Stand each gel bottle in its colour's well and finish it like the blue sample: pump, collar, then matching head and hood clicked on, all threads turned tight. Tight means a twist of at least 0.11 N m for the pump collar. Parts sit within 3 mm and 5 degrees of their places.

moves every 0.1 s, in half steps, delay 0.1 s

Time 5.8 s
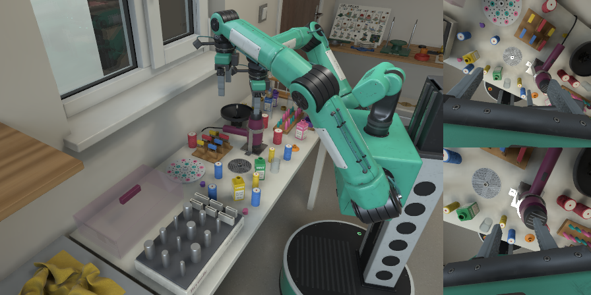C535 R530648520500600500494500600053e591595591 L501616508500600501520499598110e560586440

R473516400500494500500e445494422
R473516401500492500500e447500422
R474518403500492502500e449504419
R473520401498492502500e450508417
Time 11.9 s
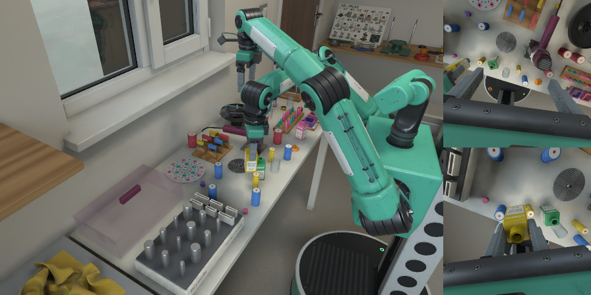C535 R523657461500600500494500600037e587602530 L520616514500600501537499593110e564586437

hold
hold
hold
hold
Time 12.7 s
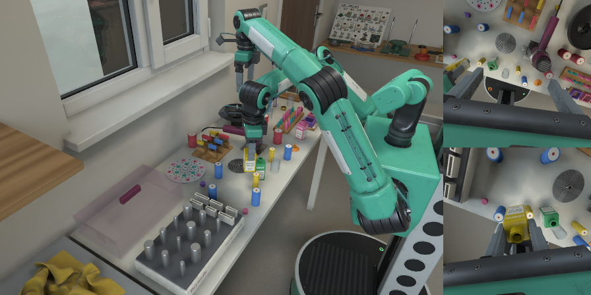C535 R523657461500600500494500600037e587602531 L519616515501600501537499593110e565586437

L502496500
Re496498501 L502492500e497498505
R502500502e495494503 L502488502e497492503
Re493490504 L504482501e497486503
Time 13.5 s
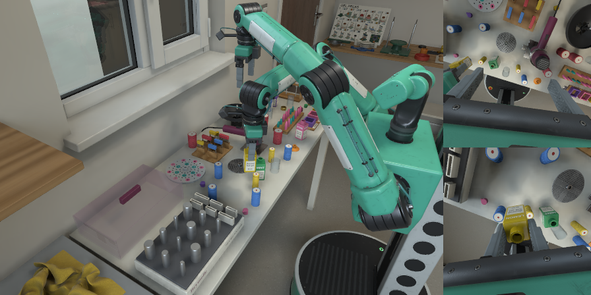C535 R523657461500600500494500600037e585597532 L519610515501600501537499593110e565580437

Re489478505 L504464499e495468503
R500498500e489476505 L504462499e495466503
R500500502e488476503 L502460500e495464505
Re488474503 L502458502e495464505
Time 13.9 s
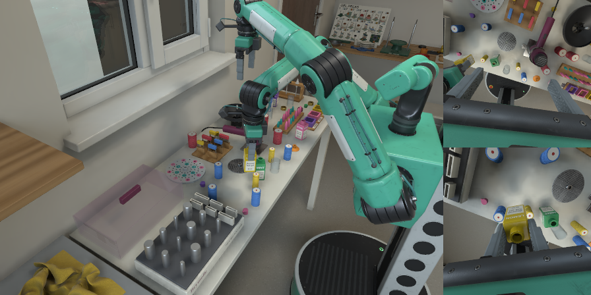C535 R523657461500600500494500600037e584591533 L519602515501600501537499593110e565571437

Re488476503 L502456502e495464505
Re486476503 L502454500e497464505
Re486476503 L504454499e497462505
Re486476501 L504454499e497462505
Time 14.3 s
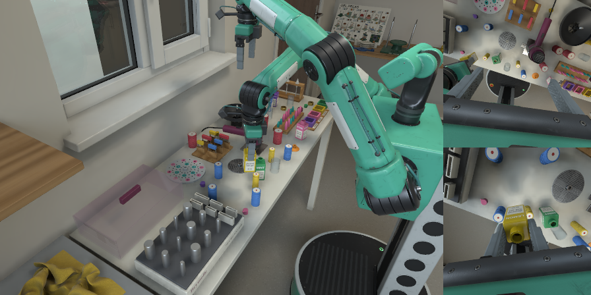C535 R523657461500600500494500600037e581585533 L519593515501600501537499593110e565562437

Re488476501 L502454500e495464505
R502498502e488476501 L502456502e495464507
R500498502e488476501 L504456501e497462505
Re487478499 L504458499e497462503
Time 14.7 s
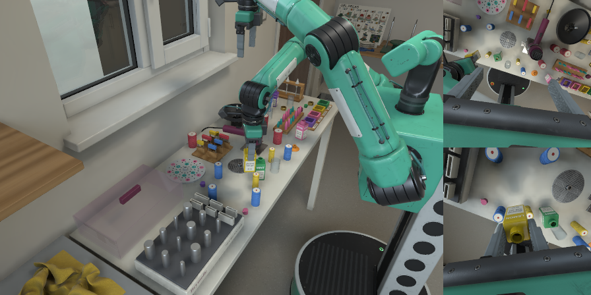C535 R523657462500600500494500600037e579579534 L519583515501600501537499593110e565553438

Re487478499 L504460499e495464503
Re487480499 L502464500e495464503
Re487478499 L502466500e494462501
Re489482498 L502470502e497468503
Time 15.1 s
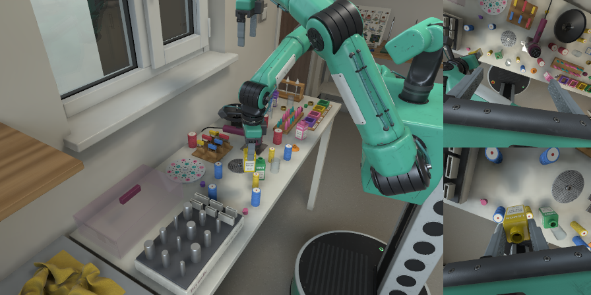C535 R523657461500600500494500600037e577573533 L519575515501600501537499593110e565544437

R502496502e491486498 L504472501e497476505
R502496502e494492499 L504478499e495484505
Re494494499 L504482499e495488505
L502486500e495492505
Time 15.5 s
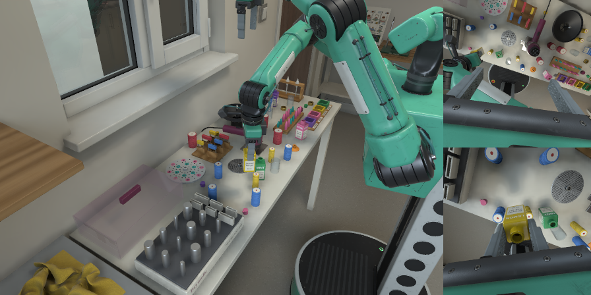C535 R523657461500600500494500600037e576570533 L519570515500600501537499593110e565539437

L504490501e495496505
L504494501
hold
hold
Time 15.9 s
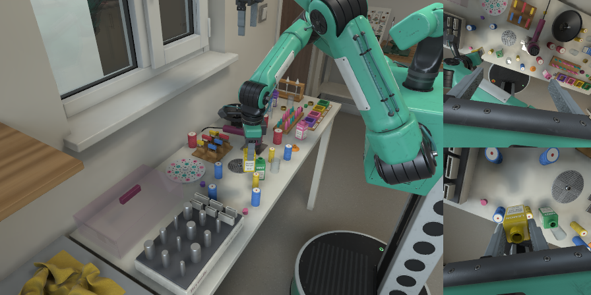C535 R523657461500600500494500600037e576569533 L519568515500600501537499593110e565538437

R515496521500502500504 L500498473498498500500e484502475
R530494542500504500500 L498496445498496502500e481496445
R543494562500506500500 L496496421500494502500e477496419
R554494576500508500500 L495496405500494500500e476498405
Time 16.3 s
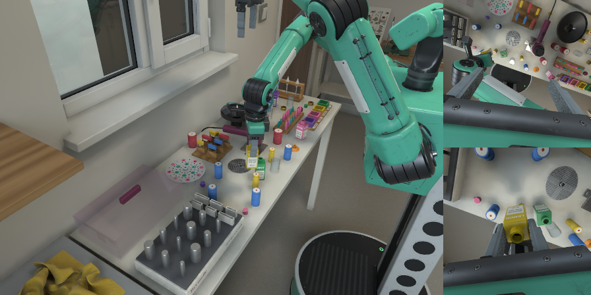C535 R528657470499600500497500600037e579565541 L518569505500600500535500594110e562537425

R559494585500510498500 L493496397500494500500e484498403
R561496587500510498500 L493496397500492500500e497498406
R561496587500510498500 L492498395500492500500e491508406
R559494585502510500500 L493500397498494500500e482518406
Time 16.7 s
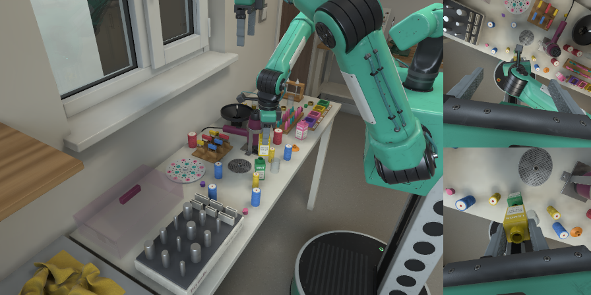C535 R541656488500600499504501600036e589559558 L516569482500600501530500596110e560537403

R559494585502510500500 L491510397498494500500e489522408
R561496587500510498500 L493520397500492500500e500520412
R561496585500510498500 L494528403500492500500e492534410
R559494587500510500500 L495536405500494500500e481546410
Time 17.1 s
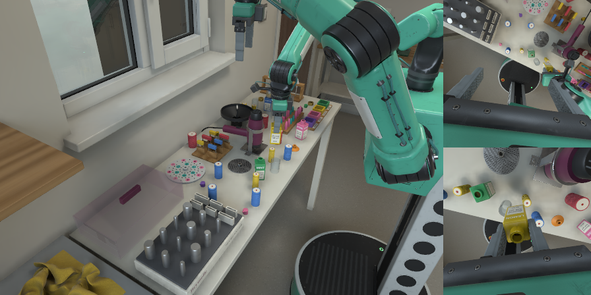C535 R553655507500600500511500599036e603555574 L514573460500600501524500597110e559542381

R559496585500510500500 L493546407500494500500e489546414
R559496585502510498500 L492552410498494500500e487554417
R559496585502510498500 L494554413498494500500e484564420
R558496583500510500500e576544591 L493554415500494500500e493562424
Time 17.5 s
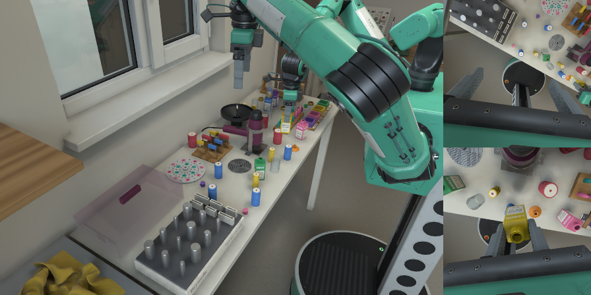C535 R565655526500600500519500598036e620555588 L512585440500600500520500598110e556555362

R559496585500510500500e580576609 L493558415500494500500e504556427
R559498587500508498500e584584600 L494558419500494500500e500566430
R559498587500508498500e593578583 L495558417500494500500e497578433
R559498585502510500500e601582571 L492560413498494500500
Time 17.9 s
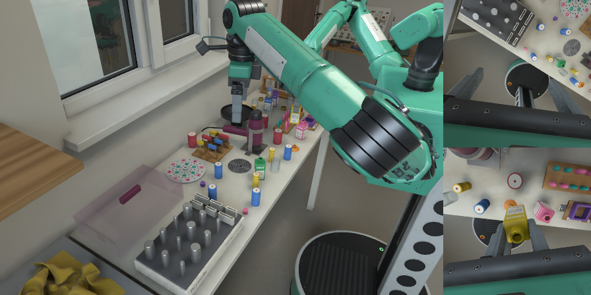C535 R578654545500600499526501597036e640572610 L510598421500600501515499599110e557570345

R556496584502510500500e602586561 L494558413498494500500
R557498585502508500500e604592550 L495556415500494500500
R557500587500510500500e605594537 L492552413500494500500e513586450
R557502587500510498500 L492552410498494500500
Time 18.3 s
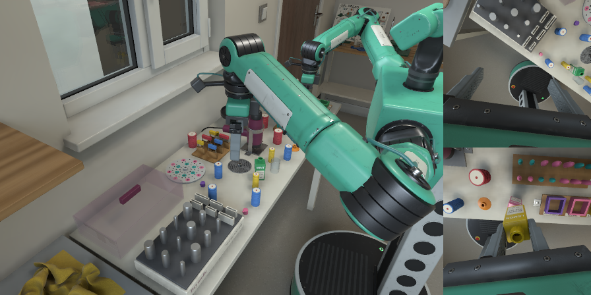C535 R590654563499600500533501594036e664592621 L508611402500600501511499599110e561587332

R557502585502510498500 L491546408498492500500
R557504585502510500500 L493540405500492500500
R557506587500508500500 L493532407500494500500
R557508587500508500500 L493520417498494500500
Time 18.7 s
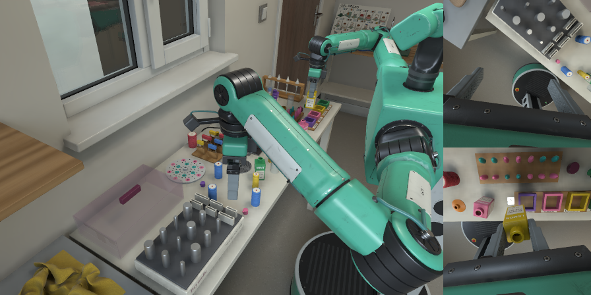C535 R602655582499600499540501592036e687612622 L506621382500600501506499600110e567604323

R555512588502510500500 L495510433e527524482
R553514588502510500500 L497502449500496500500e522502489
R555518588502510498500 L500498473e511496495
R554526584502510498500e558552468
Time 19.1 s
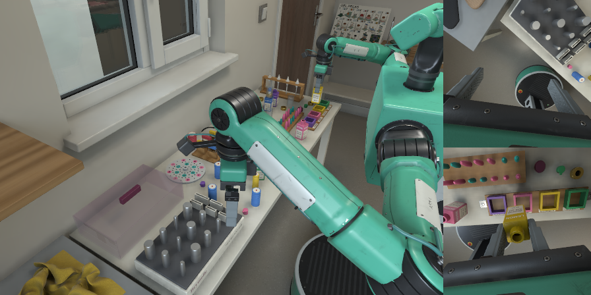C535 R614659601499600500547501589036e703630616 L505623371500600501503499600110e571608320

R548534575502508500500e552536468 L500498500
R541540562500508500500e545524471
R528540543500508500500e534504480
R516536523e522496489
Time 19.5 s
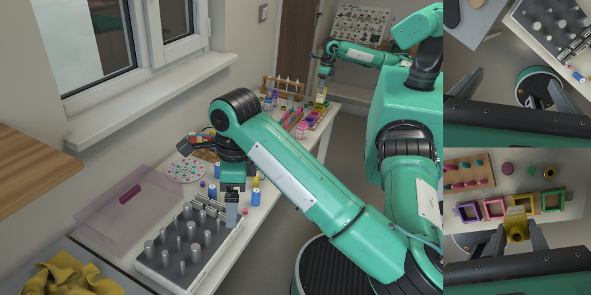C535 R623667614500600499552501586036e713635610 L505623371500600500503500600110e571608320

R506520509502502500500e509498496
R502506502e502500500
Re496500501
hold
